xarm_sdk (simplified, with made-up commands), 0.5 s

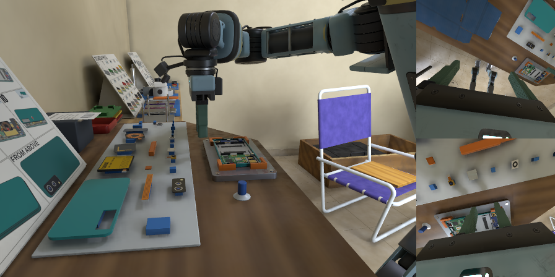R 462 -338 52, -1 0 -100, -25 -97 0, 38. L 500 73 284, 0 0 -100, 0 -100 0, 110. Base. Camera 669 261 226, -33 -90 -30, -94 35 -1
right.set_servo_cartesian([461.8, -338.2, 52.0, -180.0, 0.3, -14.3])
right.set_gripper_position(292)
left.set_servo_cartesian([499.8, 72.6, 284.3, 180.0, 0.0, 0.0])
left.set_gripper_position(850)
base.move(0.0, 0.0, 0.0)

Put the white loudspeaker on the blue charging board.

right.set_servo_cartesian([501.0, -413.0, 48.6, -179.9, 0.0, -14.3])
right.set_gripper_position(245)
left.set_servo_cartesian([499.9, 72.6, 284.1, 180.0, 0.0, 0.0])
base.move(-0.1, -0.1, 0.0)
